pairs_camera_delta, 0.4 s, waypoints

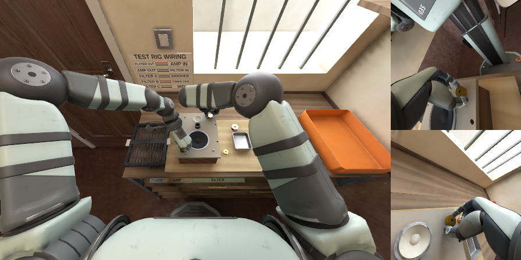R 78 -76 674, 0 57 82, 78 -52 36, 15, tips 12 20 104, 13 59 105, 5 37 62, -8 34 55. L -55 85 563, 0 58 82, -67 -61 43, 16, tips 12 -19 105, 13 -60 106, 5 -37 62, -8 -34 56. Base. Head 0 55. Camera 636, 0 -57 -82

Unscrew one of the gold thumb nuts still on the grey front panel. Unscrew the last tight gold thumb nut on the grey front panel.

R: position x=+0 y=+0 z=+1 rotation rx=+0.3 ry=-1.4 rz=-2.2 grip=-4 thumb thumb_x=+1 thumb_y=+0 thumb_z=+0 index index_x=+0 index_y=-5 index_z=+0 middle middle_x=+0 middle_y=+0 middle_z=+0 ring ring_x=+0 ring_y=+0 ring_z=+0 | L: position x=+1 y=+0 z=+1 rotation rx=-0.1 ry=-1.5 rz=-2.3 grip=-16 thumb thumb_x=+0 thumb_y=-5 thumb_z=+0 index index_x=+0 index_y=+8 index_z=+0 middle middle_x=+0 middle_y=+1 middle_z=-1 ring ring_x=+0 ring_y=+0 ring_z=+0 | base forward=+0 left=+0 turn_left=+0.0
